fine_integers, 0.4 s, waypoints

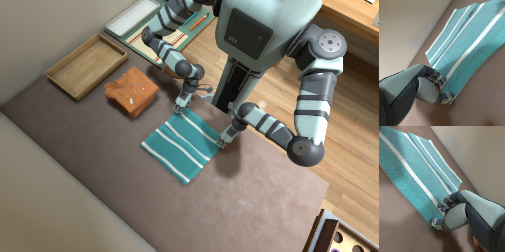R 313 -95 795, 3 3 -100, 100 4 3, 28, tips 13 19 104, 17 60 105, 3 59 105, -11 60 102. L 318 144 798, 3 -1 -100, -100 8 -3, 28, tips 12 -19 104, 17 -60 105, 4 -60 105, -11 -60 102. Base. Camera 651 145 1616, -32 -18 -93, -63 78 7
31299,-9452,79488,21741,22620,617,2781,1273,1915,10433,1747,5985,10512,303,5928,10488,-1093,6020,10197,31842,14365,79848,-21230,22923,-377,2785,1243,-1931,10444,1734,-5989,10535,369,-5963,10543,-1080,-5995,10248,0,0,0

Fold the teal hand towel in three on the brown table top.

31241,-9527,79191,21748,22617,584,2819,1254,1963,10452,1744,5993,10511,302,5895,10509,-1090,5959,10193,31804,14362,79623,-21235,22936,-380,2816,1256,-1906,10446,1731,-5995,10533,372,-5969,10540,-1077,-6001,10245,-3,0,4
